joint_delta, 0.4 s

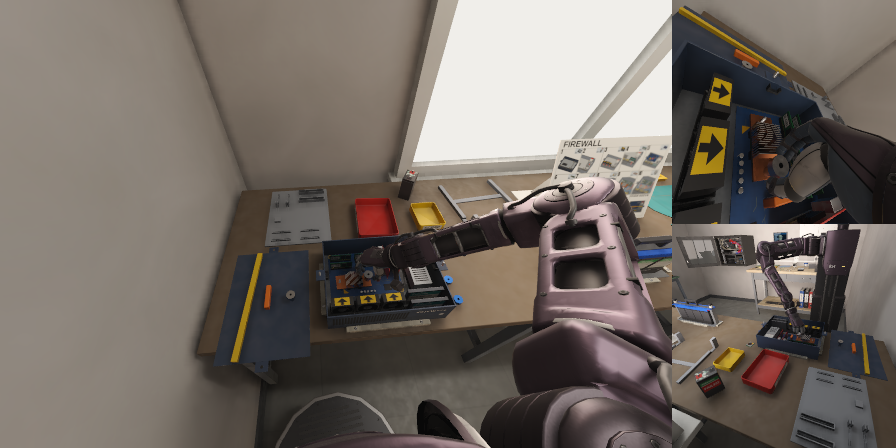R joints 90 52 -139 105 22 -11 63, 446 -183 58, 0 0 -100, 70 71 0, 28, tips 12 19 104, 20 59 105, 5 60 105, -8 34 55, -18 32 50. Torso joints 762. Base. Head -12 48. Camera 129 -18 661, 65 -14 -74, -21 -98 0

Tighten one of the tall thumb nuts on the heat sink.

R499500501500501499502489t500504500i500496500m500493500r500500501l499500499 B500500500
